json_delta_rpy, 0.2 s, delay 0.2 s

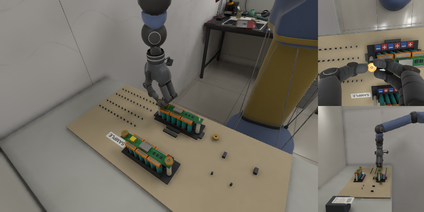R 715 -562 102, 0 1 -100, 29 96 1, 12, tips 0 -18 158, 15 14 160, -15 18 161. Base. Camera 1147 -312 529, -64 -37 -67, -46 88 -5

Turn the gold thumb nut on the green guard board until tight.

{"arm": {"position": {"x": 1.5, "y": -0.5, "z": 1.2}, "rotation": {"roll": 0.0, "pitch": -0.2, "yaw": 10.1}, "grip": 0.12, "thumb": {"thumb_x": 0.0, "thumb_y": -2.4, "thumb_z": 0.0}, "index": {"index_x": 0.0, "index_y": 2.5, "index_z": 0.0}, "middle": {"middle_x": 0.0, "middle_y": 2.8, "middle_z": 0.0}}}
